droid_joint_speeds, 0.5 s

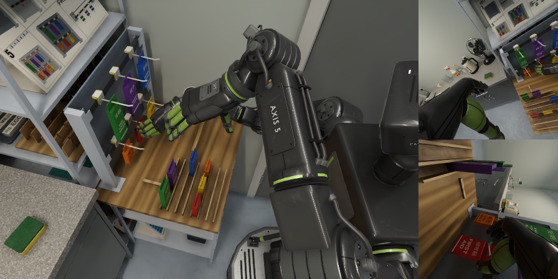R joints 28 32 4 72 70 -57 -117, 640 -400 161, 80 -20 -56, 25 97 0, 63, tips 15 8 125, 21 86 126, 4 86 126, -12 86 121, -27 87 109. L joints 135 4 -84 78 97 -98 74, 422 -67 583, 0 0 -100, -100 0 0, 96, tips 15 12 123, 21 -106 124, 4 -106 125, -13 -107 122, -28 -104 102. Torso joints 460. Base. Camera 418 304 1044, -2 -59 -80, -100 -2 4

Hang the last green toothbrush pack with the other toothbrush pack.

[-0.58, -0.09, 0.15, 1.01, -0.30, 0.03, 0.55, 0.36, 0.000, 0.000, 0.000, 0.000, 0.000, 0.000, 0.000, 0.000, 0.000, 0.000, 0.000, 0.000, 0.000, 0.000, 0.000, -0.01, 0.00, 0.00, 0.00, 0.00, 0.00, 0.00, 0.00, 0.000, 0.000, 0.000, 0.000, 0.000, 0.000, 0.000, 0.000, 0.000, 0.000, 0.000, 0.000, 0.000, 0.000, 0.000, 0.001, 0.000, 0.000, 0.000]
